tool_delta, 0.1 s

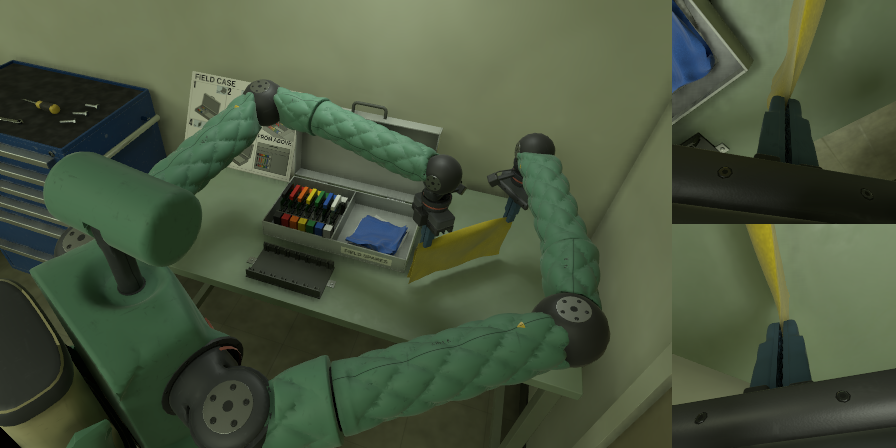R 492 814 922, 0 100 0, -39 0 92, 2. L 253 814 821, 0 100 0, 40 0 -92, 2. Base. Camera 1835, 2 68 73, 100 -3 0

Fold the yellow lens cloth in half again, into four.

R501502500500500499498 L499501500501500499498 B500500500
